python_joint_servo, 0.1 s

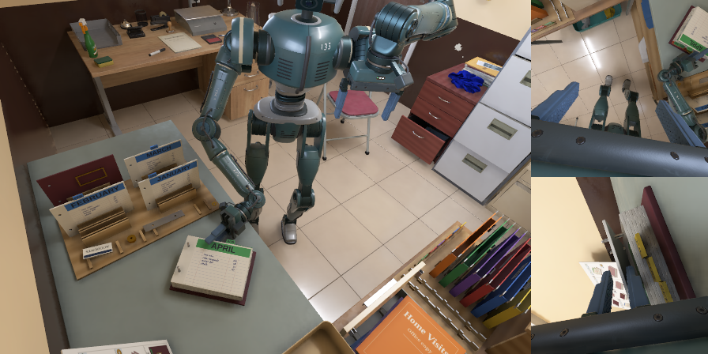R joints 42 22 -79 63 -34 -85 31, 602 -293 66, 74 -67 -9, -1 13 -99, 20. L joints 132 15 -113 68 -49 98 -133, 492 86 489, 0 0 -100, 0 -100 0, 110. Torso joints 469. Base. Camera 1089 -203 889, -68 8 -73, 4 100 8
right.servo_j([0.738, 0.388, -1.377, 1.092, -0.589, -1.485, 0.545])
right.gripper.move(0.020)
left.servo_j([2.311, 0.265, -1.964, 1.182, -0.858, 1.708, -2.319])
left.gripper.move(0.110)
torso.move(0.469)
base.move(0.000, 0.000, 0.000)

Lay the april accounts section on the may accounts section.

right.servo_j([0.728, 0.378, -1.378, 1.117, -0.597, -1.519, 0.534])
left.servo_j([2.312, 0.266, -1.964, 1.184, -0.858, 1.707, -2.319])
